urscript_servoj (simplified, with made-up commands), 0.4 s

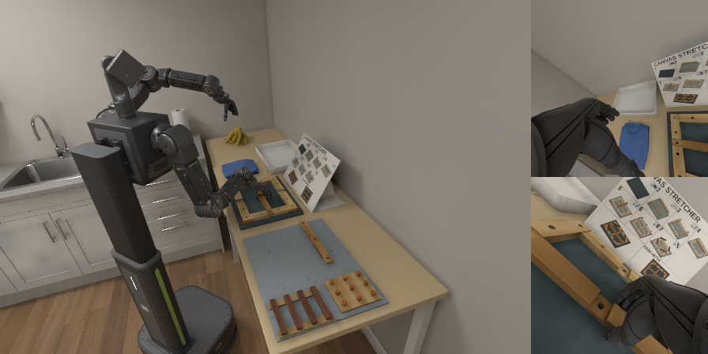R joints 3 9 -8 93 -20 -69 54, 493 -273 859, 3 1 -100, 75 -66 1, 40, tips 13 13 105, 17 65 106, 4 66 105, -10 66 103, -23 64 92. L joints 123 1 -111 82 88 -69 82, 551 -91 1277, 0 0 -100, -100 0 0, 81, tips 13 10 103, 18 -89 104, 3 -90 105, -11 -90 102, -24 -88 86. Torso joints 883. Base. Camera -558 -986 1682, 74 48 -48, 50 -86 -8
right: servoj([0.0506, 0.1591, -0.1339, 1.6176, -0.3409, -1.2071, 0.9432])
right: rq_move(128)
right: set_thumb([0.013, 0.013, 0.105])
right: set_index([0.017, 0.065, 0.106])
right: set_middle([0.004, 0.066, 0.105])
right: set_ring([-0.010, 0.066, 0.103])
right: set_little([-0.023, 0.064, 0.092])
left: servoj([2.1397, 0.0149, -1.9329, 1.4309, 1.5417, -1.2026, 1.4355])
left: rq_move(0)
left: set_thumb([0.013, 0.010, 0.103])
left: set_index([0.018, -0.089, 0.104])
left: set_middle([0.003, -0.090, 0.105])
left: set_ring([-0.011, -0.090, 0.102])
left: set_little([-0.024, -0.088, 0.086])
set_torso([0.883])
set_base([0.000, 0.000, 0.0000])

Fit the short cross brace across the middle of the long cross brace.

right: servoj([0.0044, 0.2194, -0.0740, 1.7800, -0.2545, -1.3020, 0.8644])
right: rq_move(90)
right: set_thumb([0.013, 0.006, 0.104])
right: set_index([0.018, 0.072, 0.106])
right: set_middle([0.004, 0.072, 0.105])
right: set_ring([-0.010, 0.071, 0.102])
right: set_little([-0.023, 0.073, 0.091])
left: servoj([2.1402, 0.0140, -1.9327, 1.4311, 1.5418, -1.2032, 1.4364])
set_base([0.000, 0.000, 0.0005])
